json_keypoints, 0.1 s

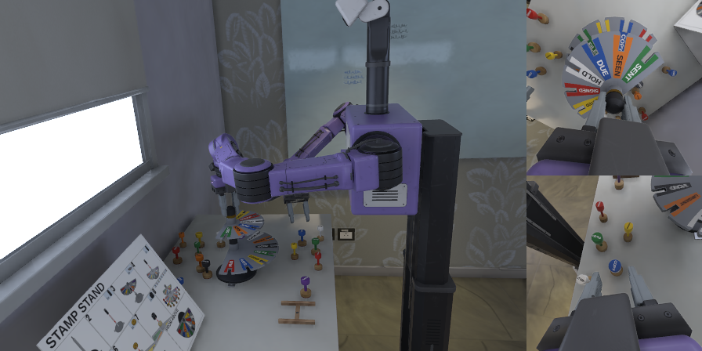R 299 -229 93, -18 63 -75, 96 27 0, 49. L 505 1 228, 0 0 -100, 85 53 0, 31. Base. Camera 185 1148 730, 17 -94 -31, -99 -15 -7
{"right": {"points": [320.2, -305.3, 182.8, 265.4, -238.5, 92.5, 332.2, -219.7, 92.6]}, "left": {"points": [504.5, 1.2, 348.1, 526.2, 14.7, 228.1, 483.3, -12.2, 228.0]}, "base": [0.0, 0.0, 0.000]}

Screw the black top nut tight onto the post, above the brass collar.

{"right": {"points": [320.4, -305.0, 182.9, 265.7, -238.3, 92.6, 332.5, -219.4, 92.7]}, "left": {"points": [504.5, 2.5, 345.9, 514.2, 2.6, 225.9, 494.3, 1.7, 226.0]}, "base": [0.1, 0.0, 0.000]}
